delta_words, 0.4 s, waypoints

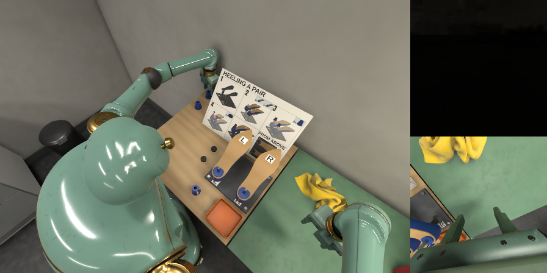R 323 642 52, 0 100 0, 52 0 -86, 66. L 12 768 778, -1 100 0, 58 1 -82, 56. Base. Camera 1622, -1 85 52, 100 1 0

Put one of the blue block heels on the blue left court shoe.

R right 0 L down 31 tipaway 0 B500500500
